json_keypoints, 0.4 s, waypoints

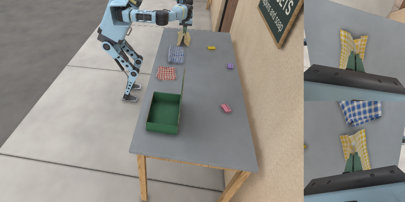R 579 -75 110, 0 1 -100, -100 3 0, 2. L 581 86 109, 0 0 -100, 100 -2 0, 2. Base. Camera 545 -1827 973, -11 69 -71, 99 15 0
{"right": {"points": [578.9, -76.3, 230.1, 589.5, -75.2, 110.1, 567.8, -74.6, 110.1]}, "left": {"points": [580.2, 86.4, 229.2, 591.5, 86.1, 109.2, 569.7, 86.4, 109.1]}, "base": [0.0, 0.0, 0.000]}

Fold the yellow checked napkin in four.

{"right": {"points": [587.1, -77.2, 264.9, 596.9, -76.4, 144.8, 576.9, -75.7, 144.9]}, "left": {"points": [588.9, 86.3, 264.6, 599.4, 86.3, 144.7, 579.4, 86.6, 144.6]}}
